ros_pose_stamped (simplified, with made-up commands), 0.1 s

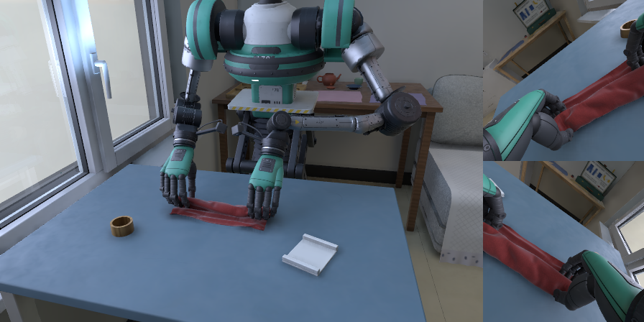R 432 -131 24, 1 8 -100, 100 0 1, 27, tips 15 26 124, 21 68 126, 4 68 125, -13 68 121, -28 70 109. L 434 59 21, -1 -8 -100, -100 0 1, 28, tips 15 -25 124, 21 -68 126, 4 -68 125, -13 -68 122, -28 -69 109. Base. Camera 1180 264 478, -88 -29 -39, -30 95 -3
right_pose: {position: {x: 0.4322, y: -0.1309, z: 0.0240}, orientation: {x: -0.707, y: -0.706, z: -0.031, w: 0.026}}
right_gripper: {position: 0.0270}
right_thumb: {thumb_x: 0.0154, thumb_y: 0.0258, thumb_z: 0.1244}
right_index: {index_x: 0.0210, index_y: 0.0677, index_z: 0.1257}
right_middle: {middle_x: 0.0036, middle_y: 0.0680, middle_z: 0.1253}
right_ring: {ring_x: -0.0127, ring_y: 0.0682, ring_z: 0.1214}
right_little: {little_x: -0.0276, little_y: 0.0697, little_z: 0.1094}
left_pose: {position: {x: 0.4343, y: 0.0592, z: 0.0211}, orientation: {x: 0.708, y: -0.705, z: 0.025, w: 0.030}}
left_gripper: {position: 0.0279}
left_thumb: {thumb_x: 0.0150, thumb_y: -0.0252, thumb_z: 0.1241}
left_index: {index_x: 0.0213, index_y: -0.0680, index_z: 0.1255}
left_middle: {middle_x: 0.0037, middle_y: -0.0681, middle_z: 0.1251}
left_ring: {ring_x: -0.0127, ring_y: -0.0681, ring_z: 0.1218}
left_little: {little_x: -0.0278, little_y: -0.0695, little_z: 0.1091}
base: {forward: 0.0000, left: 0.0000, turn_left: 0.000}

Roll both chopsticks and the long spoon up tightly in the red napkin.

right_pose: {position: {x: 0.4318, y: -0.1309, z: 0.0253}, orientation: {x: -0.707, y: -0.706, z: -0.031, w: 0.026}}
right_gripper: {position: 0.0269}
right_thumb: {thumb_x: 0.0154, thumb_y: 0.0261, thumb_z: 0.1248}
right_index: {index_x: 0.0210, index_y: 0.0673, index_z: 0.1258}
right_middle: {middle_x: 0.0037, middle_y: 0.0688, middle_z: 0.1250}
right_ring: {ring_x: -0.0120, ring_y: 0.0677, ring_z: 0.1221}
right_little: {little_x: -0.0275, little_y: 0.0706, little_z: 0.1095}
left_pose: {position: {x: 0.4340, y: 0.0592, z: 0.0225}, orientation: {x: 0.708, y: -0.705, z: 0.025, w: 0.030}}
left_gripper: {position: 0.0278}
left_thumb: {thumb_x: 0.0149, thumb_y: -0.0254, thumb_z: 0.1241}
left_index: {index_x: 0.0213, index_y: -0.0681, index_z: 0.1255}
left_middle: {middle_x: 0.0037, middle_y: -0.0683, middle_z: 0.1251}
left_ring: {ring_x: -0.0127, ring_y: -0.0687, ring_z: 0.1219}
left_little: {little_x: -0.0275, little_y: -0.0704, little_z: 0.1089}
base: {forward: 0.0001, left: -0.0001, turn_left: 0.000}
